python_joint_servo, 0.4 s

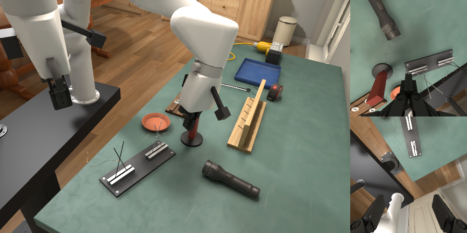R joints 46 -23 -13 110 -2 90 -17, 369 -142 321, 0 6 -100, 78 -62 -4, 89. L joints 35 27 -20 83 22 77 -25, 593 81 145, -13 -20 -97, -57 -79 24, 0. Camera 699 -476 601, -20 76 -62, 95 31 8
right.servo_j([0.808, -0.395, -0.221, 1.924, -0.036, 1.576, -0.296])
right.gripper.move(0.089)
left.servo_j([0.606, 0.472, -0.341, 1.440, 0.392, 1.344, -0.440])
left.gripper.move(0.000)

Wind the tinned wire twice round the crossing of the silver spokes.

left.servo_j([0.744, 0.681, -0.322, 1.119, 0.255, 1.521, -0.182])
